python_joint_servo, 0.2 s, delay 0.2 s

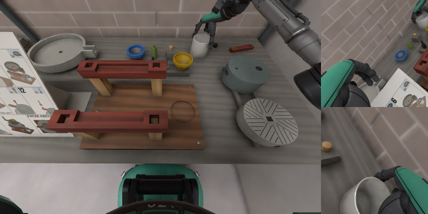R joints 96 31 -62 55 75 -64 -12, 763 -208 74, 0 -1 -100, 87 50 -1, 96, tips 15 -12 123, 24 106 124, 6 107 126, -10 40 66, -22 39 59. L joints 24 67 49 121 96 -96 -1, 433 380 298, 23 -10 -97, -88 41 -26, 50, tips 15 -14 124, 24 -79 126, 6 -79 126, -10 -40 66, -21 -39 59. Torso joints 100. Base. Head 0 42. Camera 221 0 383, 48 0 -88, 0 -100 0
right.servo_j([1.667, 0.546, -1.077, 0.958, 1.312, -1.111, -0.213])
right.gripper.move(0.096)
right.move_thumb(0.015, -0.012, 0.123)
right.move_index(0.024, 0.106, 0.124)
right.move_middle(0.006, 0.107, 0.126)
right.move_ring(-0.010, 0.040, 0.066)
right.move_little(-0.022, 0.039, 0.059)
left.servo_j([0.419, 1.162, 0.864, 2.112, 1.671, -1.672, -0.016])
left.gripper.move(0.050)
left.move_thumb(0.015, -0.014, 0.124)
left.move_index(0.024, -0.079, 0.126)
left.move_middle(0.006, -0.079, 0.126)
left.move_ring(-0.010, -0.040, 0.066)
left.move_little(-0.021, -0.039, 0.059)
torso.move(0.100)
base.move(0.000, 0.000, 0.000)
head.move(-0.001, 0.734)

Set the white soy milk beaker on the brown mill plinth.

right.servo_j([1.665, 0.546, -1.077, 0.960, 1.310, -1.108, -0.212])
right.gripper.move(0.088)
right.move_thumb(0.015, -0.001, 0.125)
right.move_index(0.024, 0.101, 0.125)
right.move_middle(0.006, 0.102, 0.126)
right.move_ring(-0.010, 0.040, 0.065)
right.move_little(-0.021, 0.039, 0.059)
left.move_thumb(0.015, -0.014, 0.125)
head.move(0.002, 0.734)
